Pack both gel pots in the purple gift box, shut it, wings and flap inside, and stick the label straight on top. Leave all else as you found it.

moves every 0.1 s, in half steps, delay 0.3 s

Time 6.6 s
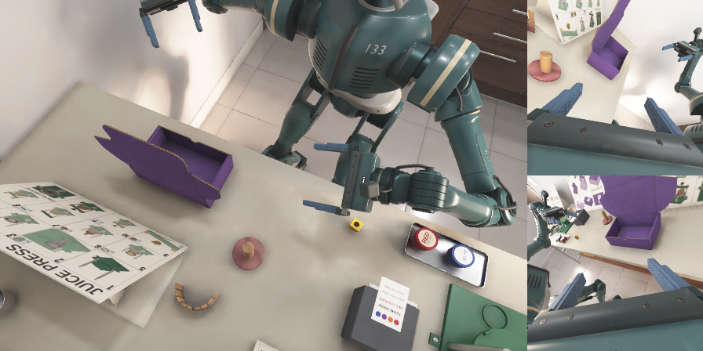C564 R446634412530553421405525481110e463659495 L525642321418545536519463591110e631660310

hold
B500498501
B501493502
B503486504
B504479507
B504474509
B505470510
B506468510
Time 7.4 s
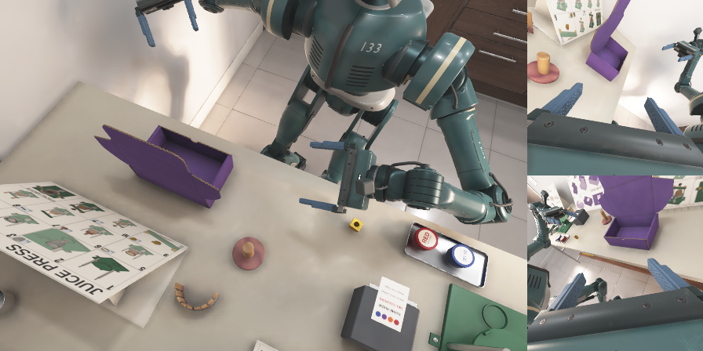C564 R441634413531553421405525480110e457659496 L522642323418545535518463591110e628660313

B506467510
B506468510
B505471510
B504475508
B503480506
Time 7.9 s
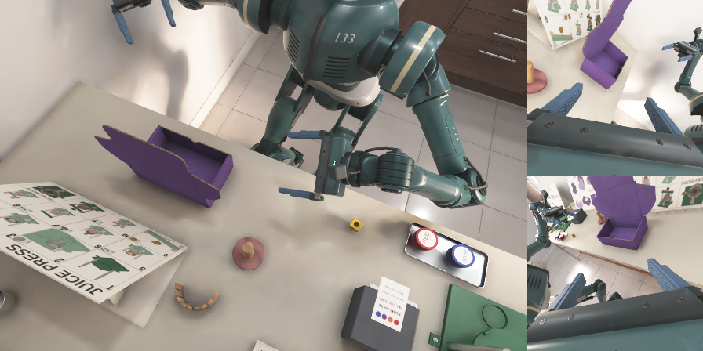C564 R426634417534553422406525476110e438659500 L510642330416545532515463592110e616660324

B503487505
B502494503
hold
hold
hold
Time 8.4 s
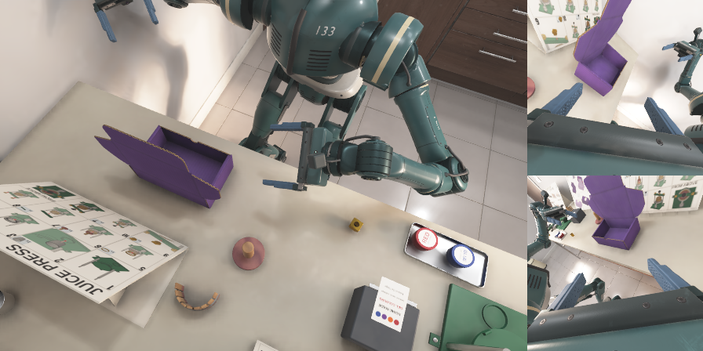C564 R418634418536553423407525474110e428659501 L503642333416545530512463592110e610660329

hold
R488530464486504499461 L538490472499492485486
R477560426474508498460 L576482442498482473472
R472568413478508499460 L592480434497478468500
R471564409485506501460 L595486437498478467479
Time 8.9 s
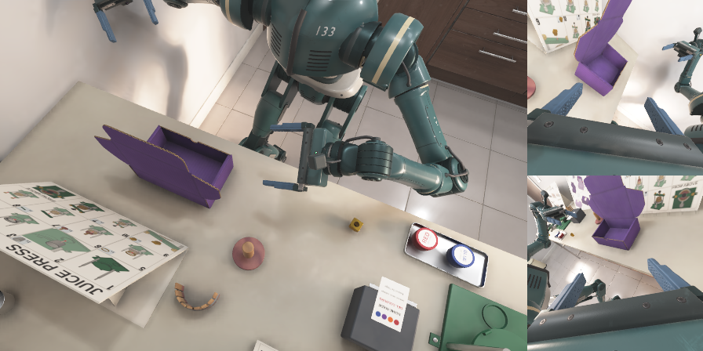C564 R417636415535550421406524474107e429662501 L507641330417548528509462592105e612658329

R469556406499502506460 L596494443498478467500
R470544411510500509460 L594502453499480471500
R474528430517500508462e450432469 L583508462497482477500
R475516449520502509500e457440465 L570510474498482481500
R477506459522504509500e466466455 L567514479498482481500
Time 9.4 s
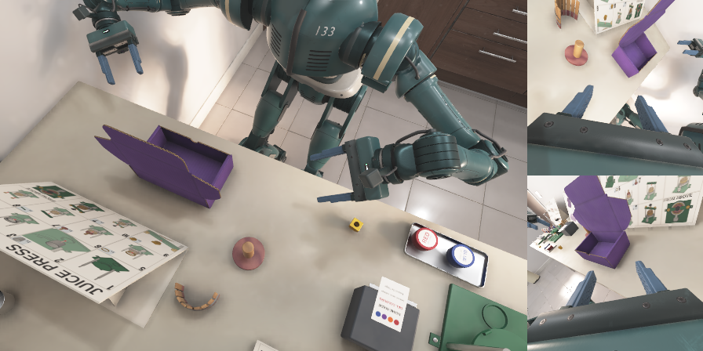C564 R410652390532545416405520474062e425660495 L533638314431571511479466591075e626643333

R477494468524506512500e468482437 L582520476499480479500
R477478476528508513500e471486431 L597526472497476477500
R478458491533512516500 L608530470496474474500
R479446503535514519500 L609534475495472476500e555396596
R479440511532516520500 L608540477493470480500e542408601
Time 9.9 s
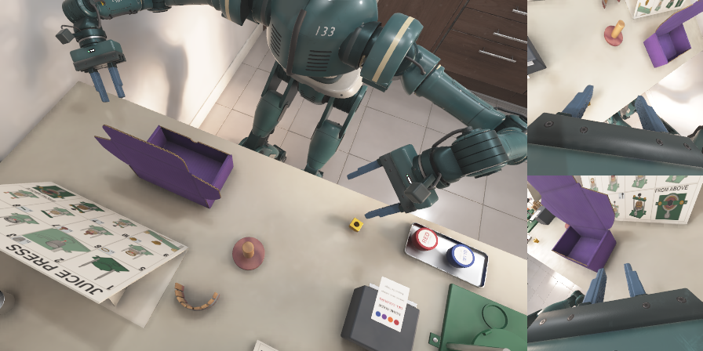C564 R404652379524565428403515481033e415651480 L556642307446584497455474585075e641630346

R481440512530516520500e483450442 L608550479487468485500e531426602
R486456509521512513500 L600560485484468490500
R493474504513506507500 L595566488481466495500
R497490503505502503500 L591570491478466499500
L580564494480472499500
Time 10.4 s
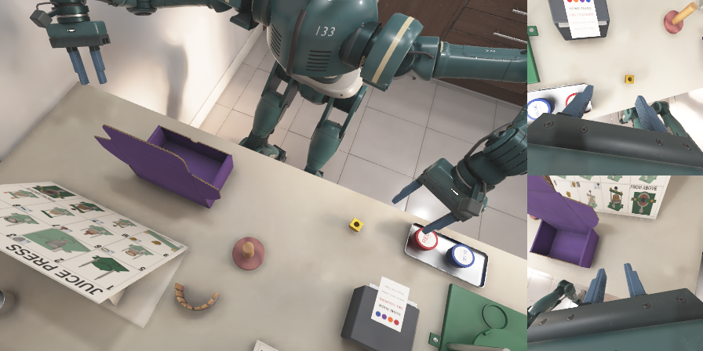C564 R398637381502586449400501498033e410640465 L588657301465590473427492568075e652607373

L546538499488484499500
L515512499
hold
L500500500
L499506498
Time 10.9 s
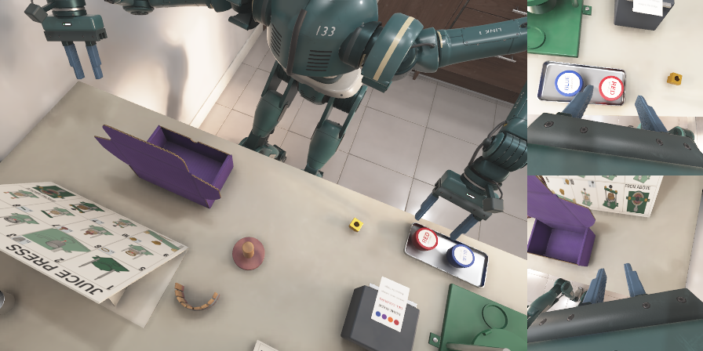C564 R398636381501587450400500498033e409639463 L602668300472586457416500555075e653602387

L497522489
L494538480
L494540480
L494534484500500500496
L493528488
L494520490
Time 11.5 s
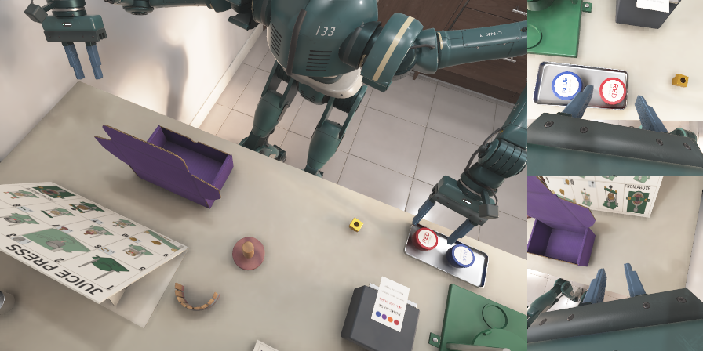C564 R398636381501587450400500498033e409639463 L601674297472586457416500555075e653603382

hold
L500502500
L500500500500500500495
hold
hold
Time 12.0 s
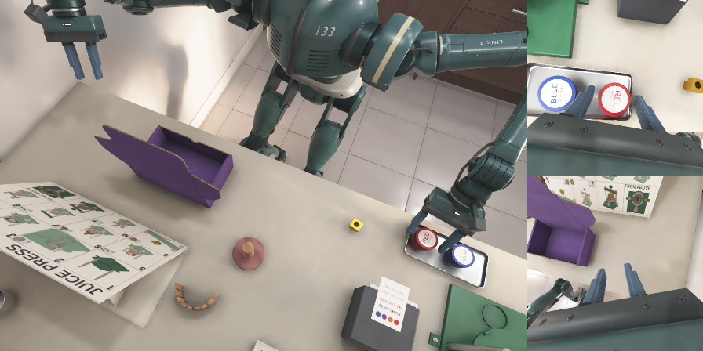C564 R398636381501587450400500498033e409639463 L600679295472586457417500555071e653605378

L500500500500500500476
hold
hold
hold
hold
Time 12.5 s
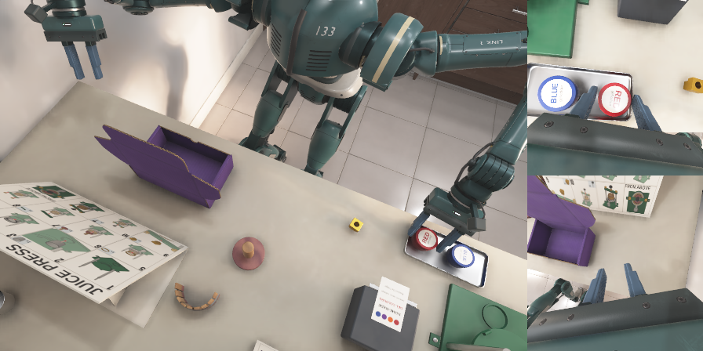C564 R398636381501586450400500498033e409639463 L600679295472586457416500555054e653605378

hold
L493472502
L481446504
L450448513e499500496
L421466520e496508474
L404474522501498502500
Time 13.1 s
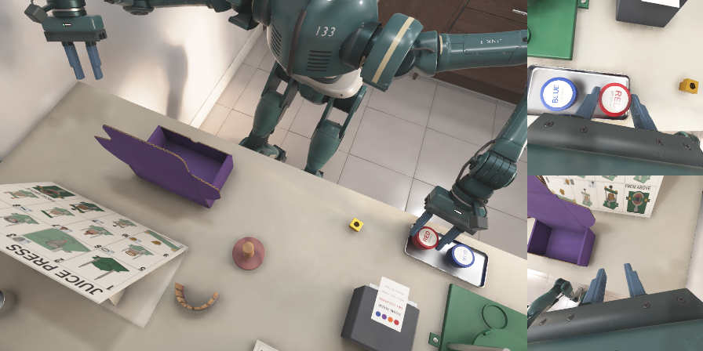C564 R398636381501587450400500498033e409639463 L598673295472586457416500555053e653604379

L398476523
L395476524502500500500
L395476524502500500500
L409480521
L419482520501500502500
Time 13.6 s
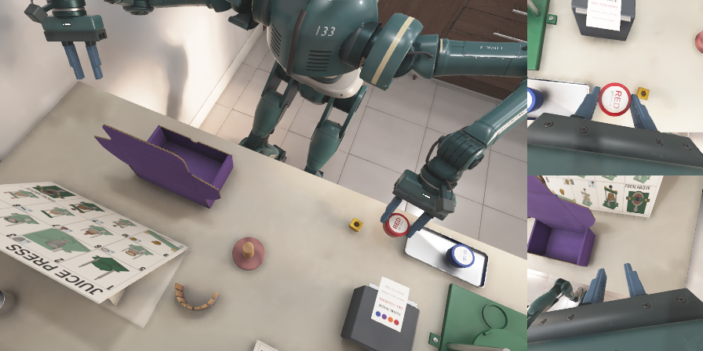C564 R398636381501587450400500498033e409639463 L572665301472586458416499554053e650610365

L425484519e426634404
L416486523502498500500e394624401
L403484528e371590405
L397482533e369544419
L398484539e380502436
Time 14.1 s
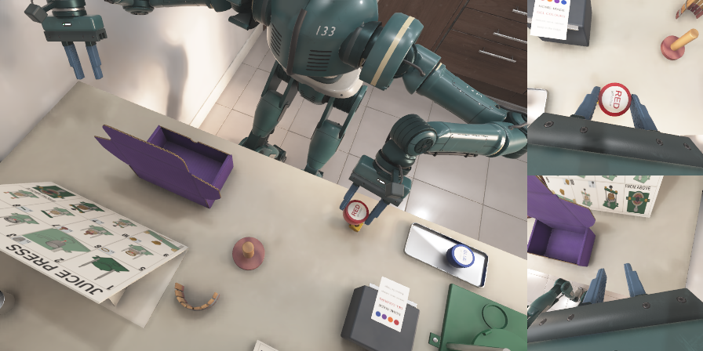C564 R398636381501587450400500498033e409639463 L545660308471586459415497553053e633642338

L399488542498498500500e389474449
L399490542e392458460
L399490542e398450469
L399490542e400440480
L401490542500498500500e400432488
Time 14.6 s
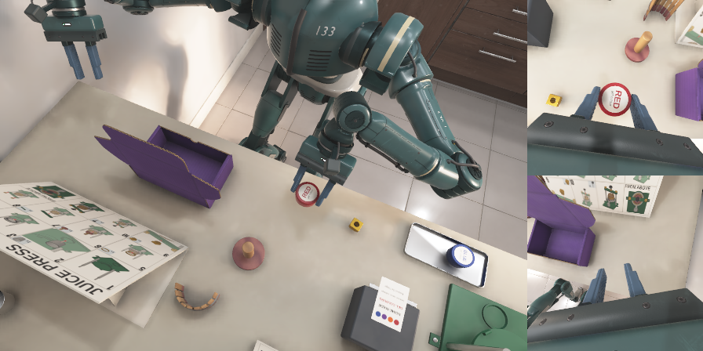C564 R398636381501587450400500498033e409639463 L517656318473586457414499552053e599642320

L401490544e403430499
L399490542e399444511
L400492540500500502500e394466520
L401498542500498502500
L399502542
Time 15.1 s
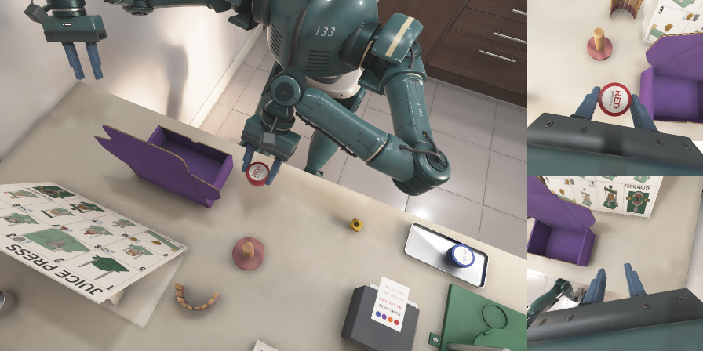C564 R398636381501587450400500498033e409639463 L492654328474586456414499550053e571624318

L400506538500498500500
L400514538
L398520537501498502500
L401526536501496502500
L399528535500496500500
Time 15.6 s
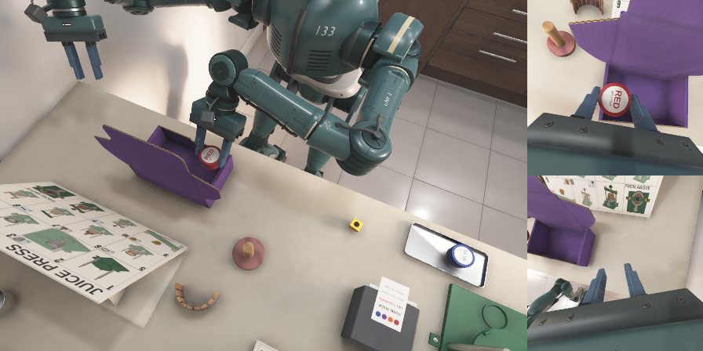C564 R398636381501587450400500498033e409639463 L464655338476586455412500548053e542621329

L410526532500498500500
L446516518
hold
L500502498
hold
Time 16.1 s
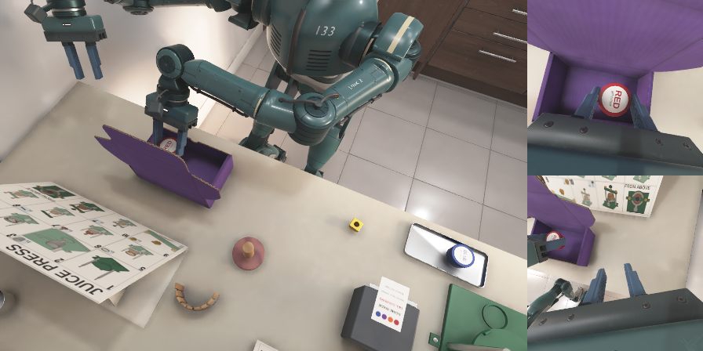C564 R398636381501587450400500498033e409639463 L441661346477585453411501545053e523622345

L500508502
L500536502
L498562501
L498568501
L500558502
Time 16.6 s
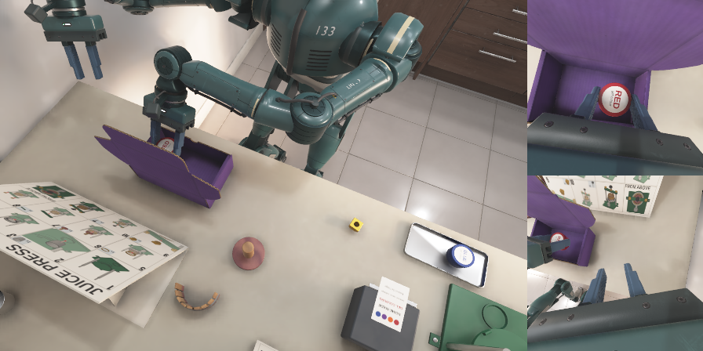C564 R398636381501586450400500498033e409639463 L441664347477586454411500546053e523625344

L500544500
L500532500
L500518500
L500506500500500500516
hold
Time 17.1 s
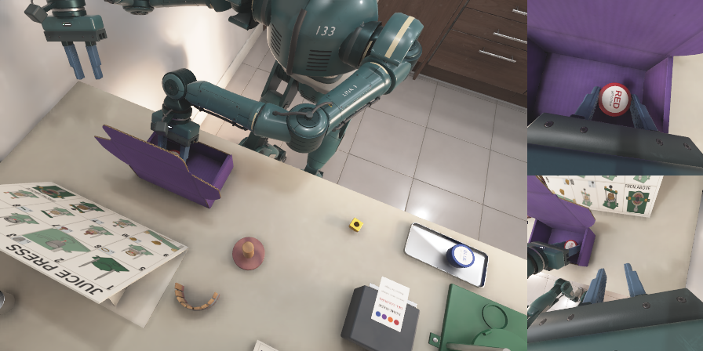C564 R398636381501587450400500498033e409639463 L440679347476586454411500546053e523632344

hold
hold
hold
hold
L503460505
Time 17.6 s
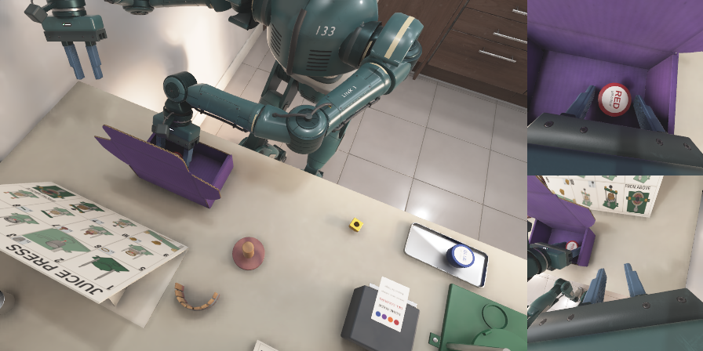C564 R398636381501586450400500498033e409639463 L440680347477586454411500546069e523632344

L507422506
L518416500
L533434491
L557454479500502498500
L578472467502502499503
L592484460502502499500
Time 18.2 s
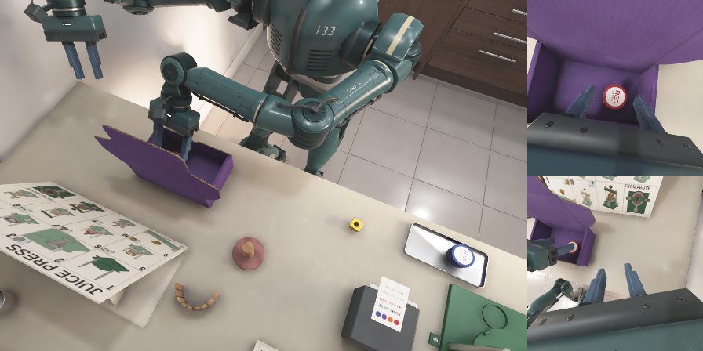C564 R398636381501586450400500498033e409639463 L444663347476586454411500546069e525624342

L596490459
L598494460501502496500
L599494458
L597494457503502497500e600482462
L599494458503502497503e604480469
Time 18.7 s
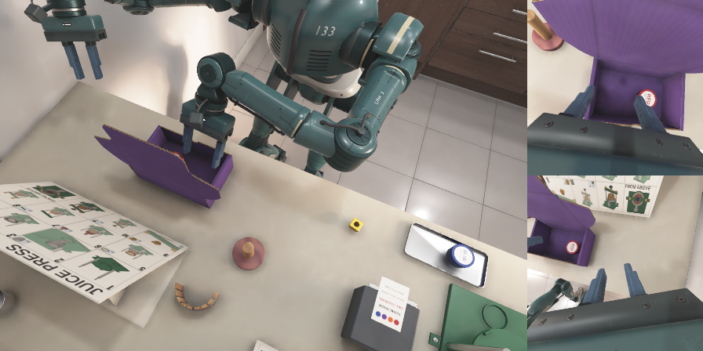C564 R398636381501586450400500498033e409639463 L469658337476586456412500548072e547623326

L598496460e605498476
L600498460e609504483
L600502460503500497500
L598502462
L598504462500502498500
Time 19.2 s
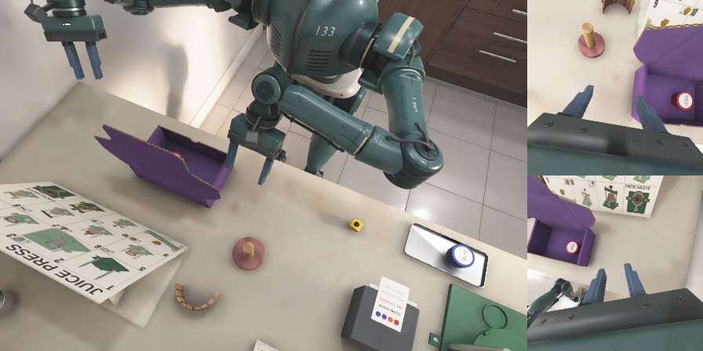C564 R398636381501586450400500498033e409639463 L496656326477587457413501549075e576621318

L600506462
L600506462
L598506462500502498500
L600506462
L599506464
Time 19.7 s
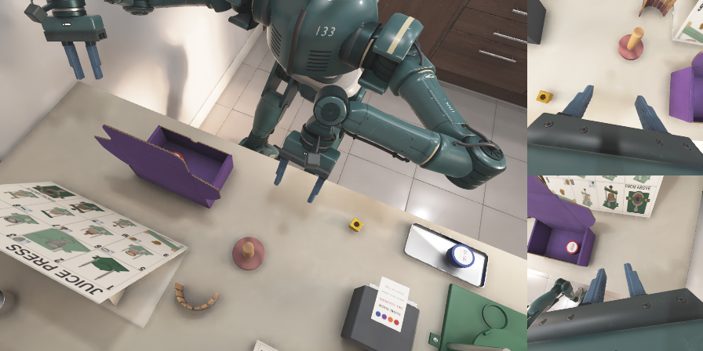C564 R398636381501586450400500498033e409639463 L527657315477588458414501550075e608625322

L599506466500500498500
L599508466
L601508467500502500500
L600508469
L600508470
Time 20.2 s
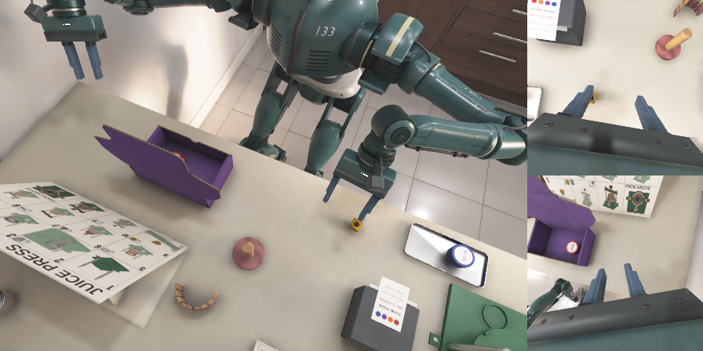C564 R398636381501586450400500498033e409639463 L555659305477588459414502552075e636629340

L601510473498500501500e553504587
L603512475498502501500e545506585
L601512475498502501500e537508579
L600512477498502501500e526506572
L602512477498502501500e519506564
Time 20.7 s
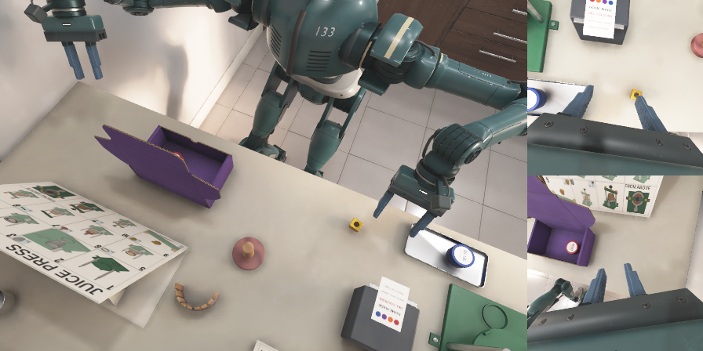C564 R398636381501586450400500498033e409639463 L580662299476588459415501553075e653629365

L603512475e514506555
L603512475498500501500e509508541
L603512475497502503500e506508534
L595510480e503508521
L559506487
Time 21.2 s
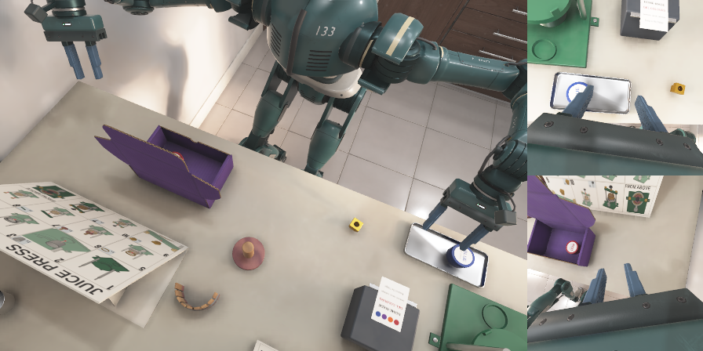C564 R398636381501586450400500498033e409639463 L609665292473586457416501554075e658631381

L520502494
hold
hold
L494522492
L487542485
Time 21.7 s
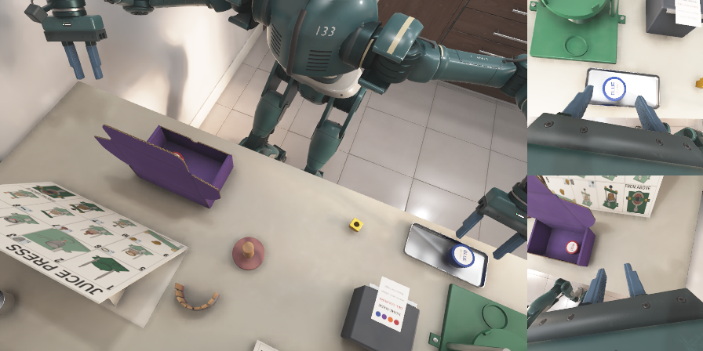C564 R398636381501587450400500498033e409639463 L622667290472586457416500555075e658632384

L487546485
L489540485500500500497
L491532487
L492524490
L497514495
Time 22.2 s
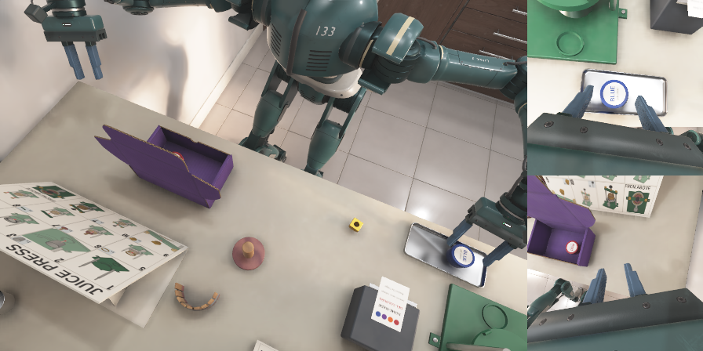C564 R398636381501586450400500498033e409639463 L619677286472586457416500555072e658632381

hold
hold
L500500500500500500495
hold
hold
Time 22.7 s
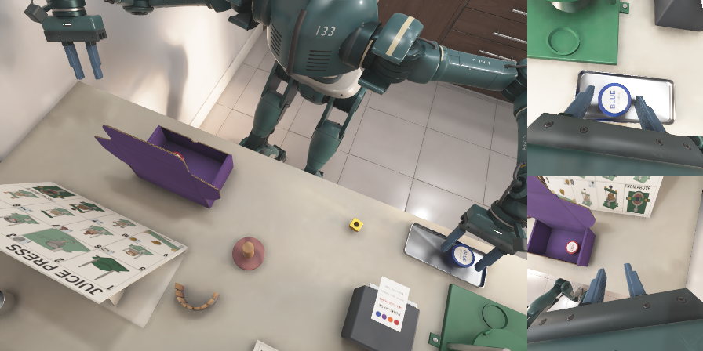C564 R398636381501586450400500498033e409639463 L619679285472586457416500555072e657632380

hold
L500498500500500500475
hold
hold
hold
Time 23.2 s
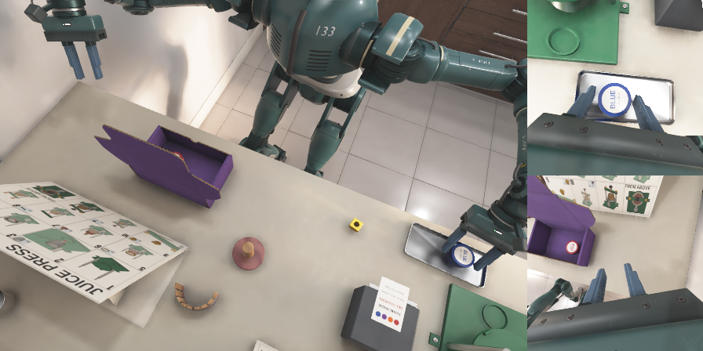C564 R398636381501586450400500498033e409639463 L619679285472586457416500555058e657632380

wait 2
L493474502
L484450506e500504500
L457456516e499504496
L428470526e498498491
L410480532500498500500e497494485
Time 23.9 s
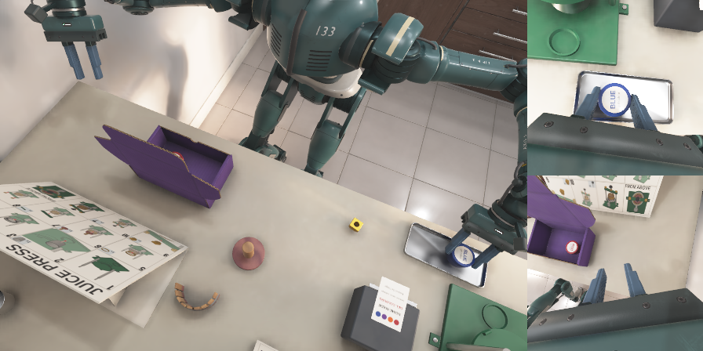C564 R398636381501587450400500498033e409639463 L618675285472586457416500555052e657632380

L403484534e495496478
L403486536e491498469
L405484535
L403484536
L403486536502498500500
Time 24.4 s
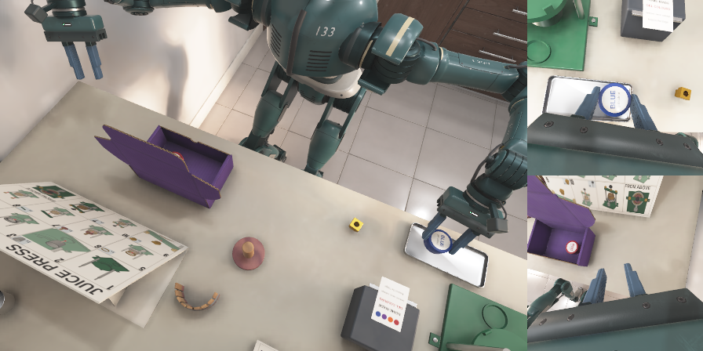C564 R398636381501587450400500498033e409639463 L596668293473586456416501554052e656631375

L403486536
L405484535
L405484535
L403486534
L403486536
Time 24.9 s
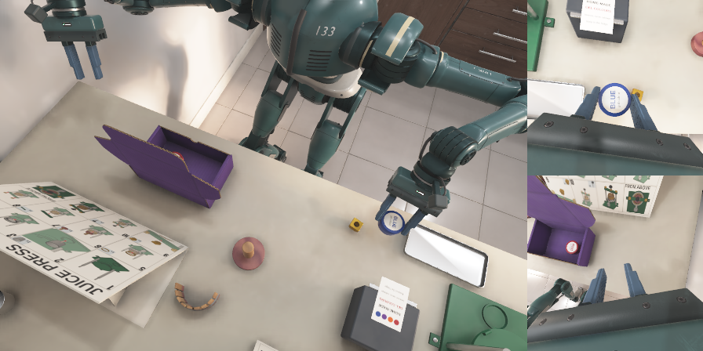C564 R398636381501587450400500498033e409639463 L566664303473586456415500553052e649629357

L403486534e415490416
L403486534e406486420
L403486534e398482428
L403488534
L404488532
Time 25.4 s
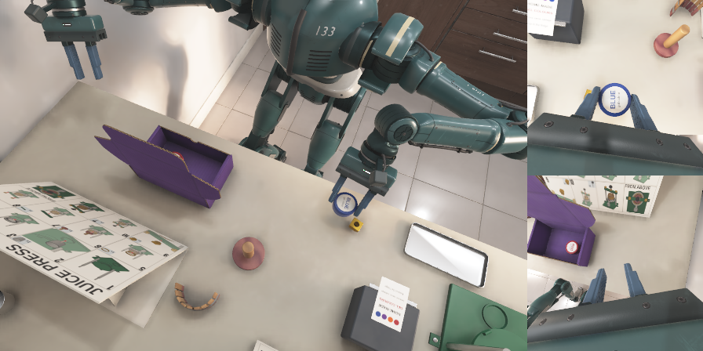C564 R398636381501587450400500498033e409639463 L539660313473586456415500553052e627627333

L403488534
L403488534
L403486534
L403486534e386480493
L404488532e392478503
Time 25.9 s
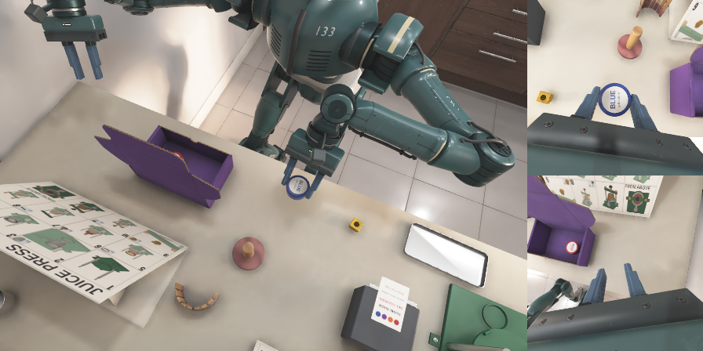C564 R398636381501587450400500498033e409639463 L515657321473586456415500553052e595623319

L401488534e392482511
L403488534e399482519
L404490532
L406500531500498502500
L409514529500496502500
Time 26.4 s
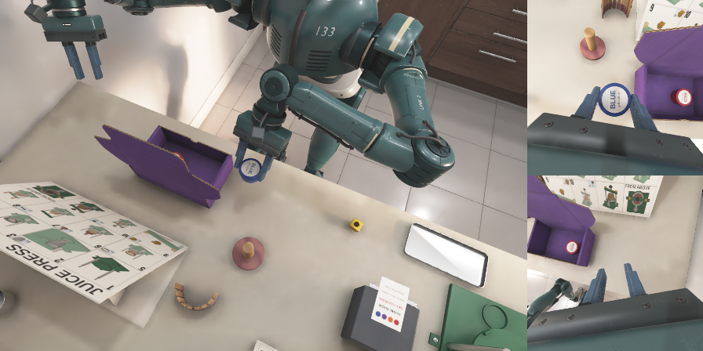C564 R398636381501587450400500498033e409639463 L485653331473586456415501553052e565617320

L413532526500492502500
L423544521500488502500
L454532512
L485512503
hold
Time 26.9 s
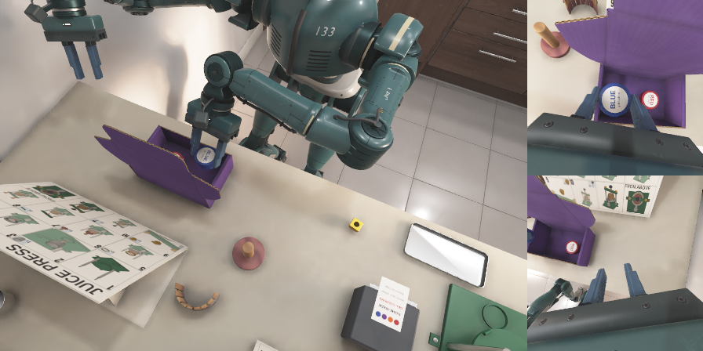C564 R398636381501587450400500498033e409639463 L462657338475586455412500548052e540619330

hold
hold
hold
L500532500
L498566500500498498500
